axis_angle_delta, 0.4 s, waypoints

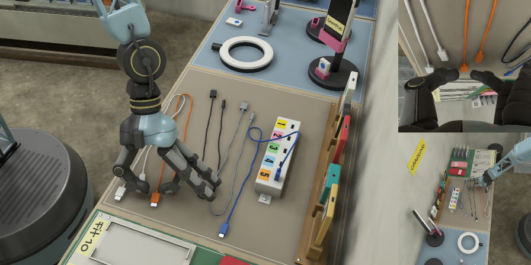R 770 -175 22, 21 -43 -88, 97 21 13, 22, tips 0 -23 158, 30 125 157, 0 22 160, -30 122 159. Camera 1022 -598 721, -23 64 -73, 94 33 -1

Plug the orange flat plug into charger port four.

position: 0.0 0.0 -1.7; rotation: -0.09 -0.07 0.99 0.2; thumb: 0.0 0.0 0.0; index: 0.0 0.0 0.0; middle: 0.0 0.0 0.0; ring: 0.0 0.4 -0.4
